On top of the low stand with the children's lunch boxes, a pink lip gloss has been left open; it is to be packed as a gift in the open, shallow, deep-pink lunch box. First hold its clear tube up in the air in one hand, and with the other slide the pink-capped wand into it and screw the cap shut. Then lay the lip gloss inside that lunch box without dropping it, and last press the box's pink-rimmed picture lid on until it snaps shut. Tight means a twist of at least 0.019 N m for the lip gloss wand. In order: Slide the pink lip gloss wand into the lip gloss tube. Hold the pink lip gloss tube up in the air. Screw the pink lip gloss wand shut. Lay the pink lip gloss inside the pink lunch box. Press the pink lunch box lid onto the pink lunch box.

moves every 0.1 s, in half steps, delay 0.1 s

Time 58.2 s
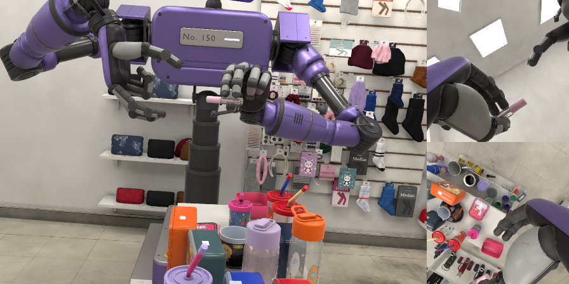C512 R466522540594531484467594492115t526514718i542653720m511655719r483571615l463569604e329511632 L514528547480529406508596528014t526439717i541399718m511399718r482425598l461427589e649562654

R492500477469486537500t500502500i500497500m500495500 L524510505535504493500e530452482
R494504478470484535500i500499500m500499500r500500499l500500499 L524510505533504492500e531446478
R495504477472482536500i500498500m500497500r500499500l500499500 L524514505533504492500e528444475
R493508475472482536500t500503500r500500499l500500499 L524518505534504490500e525442476
R495506477473480535500t500499500i500501500m501500500r500500501l501500500 L522518504533504489500e523440475
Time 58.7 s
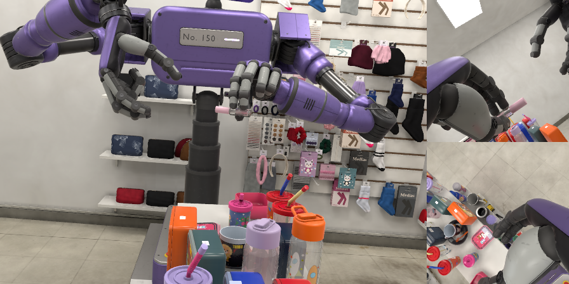C512 R463525533581557487443571458104t526517718i542647720m511647719r483571615l463568604e333501627 L520535548479559422516580557014t526439717i541399718m511399718r482425598l461427589e658548650

R496508478475476534500t500499500i500499500m500499500 L524524505533506489500
R498512476475474534500t500499500l500500501 L522534504534506487500
R498516476477472532500i500499500e522486484 L524544500532508486500
R498516476479472532500e522484484 L522550501532510486500
R498514476481470530500 L520556502531510485500
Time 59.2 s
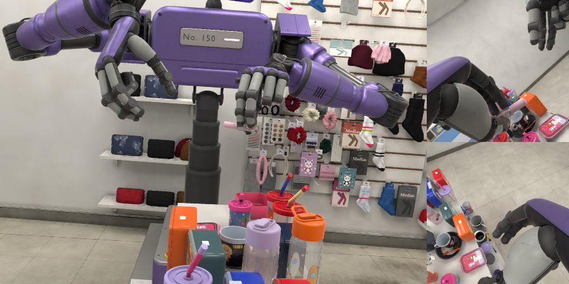C512 R460530526562578490441538429102t526517718i542646720m511646719r483571616l463568604e337495623 L527546550484583446529556578014t526439717i542399718m511399718r482425598l461427589e665533645

R500518476482468532500 L520562500528510485500
R498522476485466531500 L517566500528512485500e501474488
R500522476486466529500 L517566500528512485500e494476484
R499522474487464528500 L518564498525510486500e490482480
R499526477490462527500 L517566500525510486500
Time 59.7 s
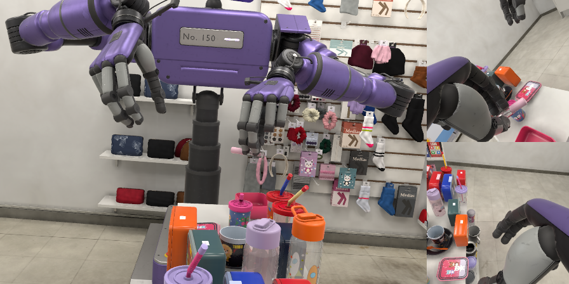C512 R457536518538592496462511408102t526517718i542646720m511646719r483571616l462568605e341490620 L533565552494596473544527586014t526439717i542399718m511399718r482425598l461427589e667523642

R500528476491462526500 L516568499525510486500
R502528477494464525500e529498484 L516564499525510486500
R500522483495472521500 L514554501521508488500
R501514488494480515500 L508536499513506492500
R500508497494490505500 L503516502
